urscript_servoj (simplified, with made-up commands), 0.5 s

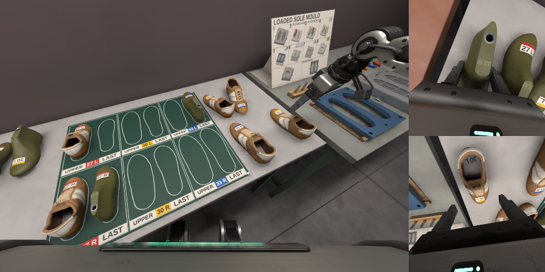R joints 98 64 -103 86 -84 71 -7, 518 -370 125, 21 11 -97, -48 88 -1, 96. L joints 58 95 -98 51 -48 37 -24, 260 789 23, 35 26 -90, 58 -81 0, 57. Torso joints 363. Base. Head 0 53. Camera 114 0 448, 61 0 -80, 0 -100 0
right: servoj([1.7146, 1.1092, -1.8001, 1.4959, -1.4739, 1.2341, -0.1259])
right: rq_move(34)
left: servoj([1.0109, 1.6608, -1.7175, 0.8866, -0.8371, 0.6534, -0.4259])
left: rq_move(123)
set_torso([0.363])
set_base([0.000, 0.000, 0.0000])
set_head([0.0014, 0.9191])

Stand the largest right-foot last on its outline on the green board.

right: servoj([1.7140, 1.1113, -1.8000, 1.4959, -1.4731, 1.2331, -0.1281])
left: servoj([1.0139, 1.6931, -1.6692, 0.9217, -0.9028, 0.6799, -0.3902])
left: rq_move(146)
set_base([0.000, 0.000, -0.0003])
